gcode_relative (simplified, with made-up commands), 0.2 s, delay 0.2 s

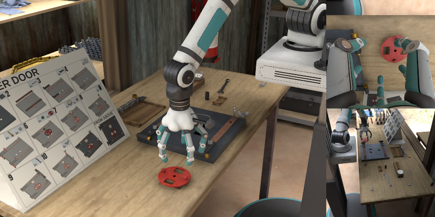R 272 547 79, 0 0 -100, 81 59 0, 107, tips 0 -64 147, 59 -19 148, 35 49 148, -36 49 148, -59 -19 148. Base. Camera -212 1397 704, 48 -76 -44, -85 -52 -3

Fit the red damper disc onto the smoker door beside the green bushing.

G91 G1 X-1.1 Y10.7 Z-1.3 A0.0 B0.0 C0.0 S114.7
M100 (index) -1.2 0.2 0.1
M100 (little) 1.0 -0.5 0.3
